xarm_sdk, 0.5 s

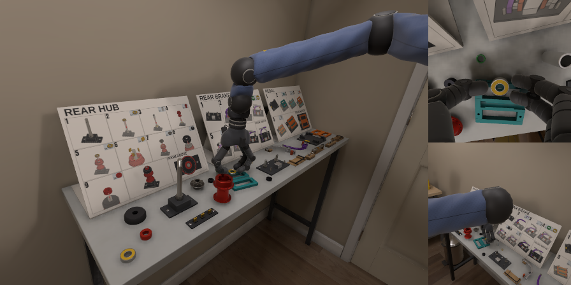R 744 -532 17, 1 0 -100, -63 -77 -1, 35, tips 0 -30 158, 15 28 160, -15 28 160. Base. Camera 548 162 421, 34 -86 -38, -92 -39 7
arm.set_servo_cartesian([743.6, -532.1, 17.3, -179.6, -0.1, -39.2])
arm.set_gripper_position(196)
arm.move_thumb(0.0, -29.7, 158.3)
arm.move_index(15.2, 28.0, 160.1)
arm.move_middle(-15.2, 28.0, 159.8)
base.move(0.0, 0.0, 0.0)

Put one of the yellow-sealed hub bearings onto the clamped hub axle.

arm.set_servo_cartesian([743.3, -532.2, 17.0, -179.6, -0.1, -39.2])
arm.set_gripper_position(126)
arm.move_thumb(0.0, -23.2, 158.3)
arm.move_index(15.2, 21.4, 160.1)
arm.move_middle(-15.2, 21.7, 159.8)
